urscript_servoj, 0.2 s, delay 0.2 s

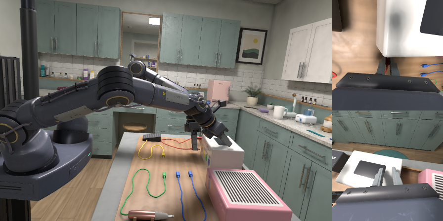R joints 0 65 37 59 -77 34 32, 761 0 984, 69 27 -67, 36 -93 0, 24. L joints -3 58 1 57 -6 59 8, 656 130 901, 11 -27 -96, 4 -96 28, 12. Torso joints 510. Base. Camera 507 -807 1249, 0 98 -19, 100 1 8
servoj([0.0037, 1.1280, 0.6465, 1.0246, -1.3373, 0.6014, 0.5577]) # right
rq_move(198) # right
servoj([-0.0453, 1.0123, 0.0127, 0.9921, -0.1036, 1.0331, 0.1378]) # left
rq_move(228) # left
set_torso([0.510])
set_base([0.000, 0.000, 0.0000])

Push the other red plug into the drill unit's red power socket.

servoj([0.0057, 1.1372, 0.6318, 1.0281, -1.3492, 0.5821, 0.5730]) # right
servoj([-0.0446, 1.0164, 0.0129, 0.9836, -0.1042, 1.0387, 0.1352]) # left
rq_move(255) # left
set_base([0.000, 0.000, -0.0002])
